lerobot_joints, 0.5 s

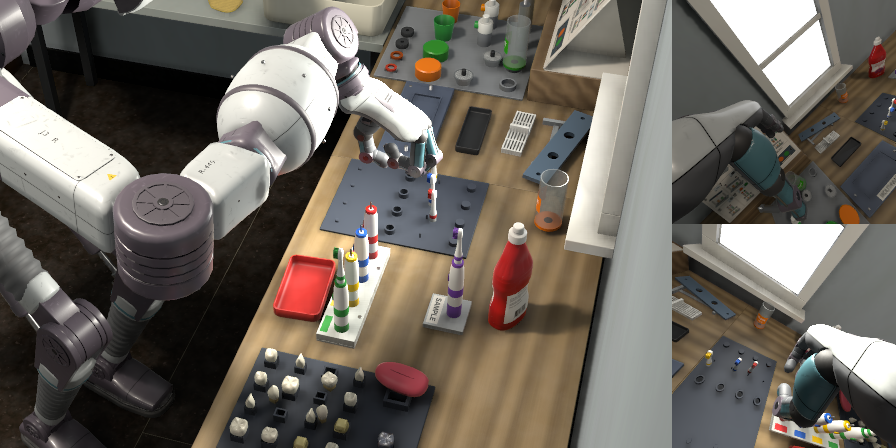R joints 120 10 -91 114 48 -93 93, 605 216 136, -2 -1 -100, 98 17 -2, 11, tips 24 36 133, 26 81 135, 9 54 93. L joints 20 66 56 113 77 -97 3, 513 652 318, 0 0 -100, -100 0 0, 119, tips 21 13 152, 30 -130 154, 6 -130 154. Torso joints 290. Camera 1278 -934 1269, -41 60 -68, 83 55 -2
{"right_j1.pos": 120.1, "right_j2.pos": 10.2, "right_j3.pos": -91.3, "right_j4.pos": 114.3, "right_j5.pos": 48.0, "right_j6.pos": -92.8, "right_j7.pos": 93.2, "right_grip.pos": 9, "right_thumb_x.pos": 24.2, "right_thumb_y.pos": 36.2, "right_thumb_z.pos": 133.3, "right_index_x.pos": 25.9, "right_index_y.pos": 80.6, "right_index_z.pos": 135.0, "right_middle_x.pos": 8.5, "right_middle_y.pos": 54.3, "right_middle_z.pos": 93.0, "left_j1.pos": 20.3, "left_j2.pos": 65.7, "left_j3.pos": 55.9, "left_j4.pos": 113.4, "left_j5.pos": 76.9, "left_j6.pos": -96.7, "left_j7.pos": 2.7, "left_grip.pos": 100, "left_thumb_x.pos": 21.4, "left_thumb_y.pos": 13.5, "left_thumb_z.pos": 151.9, "left_index_x.pos": 29.9, "left_index_y.pos": -129.6, "left_index_z.pos": 153.6, "left_middle_x.pos": 5.7, "left_middle_y.pos": -130.1, "left_middle_z.pos": 154.5, "t1.pos": 289.9}

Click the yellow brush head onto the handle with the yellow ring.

{"right_j1.pos": 117.6, "right_j2.pos": -3.7, "right_j3.pos": -93.6, "right_j4.pos": 101.0, "right_j5.pos": 45.1, "right_j6.pos": -90.6, "right_j7.pos": 93.8, "right_grip.pos": 9, "right_thumb_x.pos": 24.3, "right_thumb_y.pos": 36.1, "right_thumb_z.pos": 133.3, "right_index_x.pos": 25.7, "right_index_y.pos": 80.5, "right_index_z.pos": 135.0, "right_middle_x.pos": 8.5, "right_middle_y.pos": 54.2, "right_middle_z.pos": 92.7, "left_j1.pos": 20.3, "left_j2.pos": 65.7, "left_j3.pos": 55.9, "left_j4.pos": 113.4, "left_j5.pos": 76.9, "left_j6.pos": -96.6, "left_j7.pos": 2.8, "left_grip.pos": 100, "left_thumb_x.pos": 21.4, "left_thumb_y.pos": 13.5, "left_thumb_z.pos": 151.9, "left_index_x.pos": 29.9, "left_index_y.pos": -129.6, "left_index_z.pos": 153.6, "left_middle_x.pos": 5.7, "left_middle_y.pos": -130.1, "left_middle_z.pos": 154.5, "t1.pos": 289.7}
